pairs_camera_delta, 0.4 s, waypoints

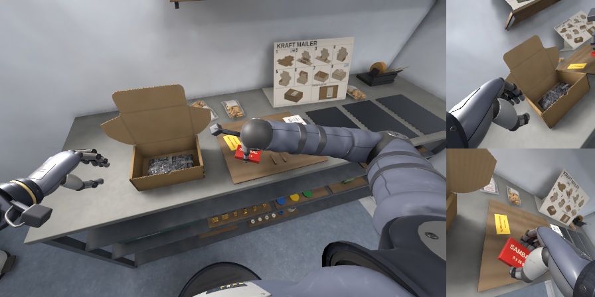R 86 12 614, 0 64 77, 24 -75 62, 50, tips 15 14 124, 21 78 125, 4 78 125, -13 78 121, -27 75 109. L -323 63 462, 20 27 94, -6 96 -26, 29, tips 15 -24 124, 21 -68 126, 4 -69 125, -12 -70 122, -28 -72 109. Base. Head -16 50. Camera 1396, 0 -64 -77

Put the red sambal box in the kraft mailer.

R: position x=-65 y=-25 z=-35 rotation rx=-0.3 ry=-4.1 rz=-4.8 grip=-15 thumb thumb_x=+1 thumb_y=+19 thumb_z=-3 index index_x=+0 index_y=-10 index_z=-1 middle middle_x=+0 middle_y=-5 middle_z=-1 ring ring_x=+0 ring_y=-3 ring_z=+0 little little_x=+0 little_y=+0 little_z=+0 | L: position x=+0 y=+0 z=+0 grip=-1 thumb thumb_x=+0 thumb_y=+0 thumb_z=+0 index index_x=+1 index_y=+0 index_z=+0 ring ring_x=+0 ring_y=-1 ring_z=+0 little little_x=+0 little_y=-1 little_z=+0 | base forward=+0 left=+0 turn_left=+0.0 | head pan=+0.1 tilt=+0.0
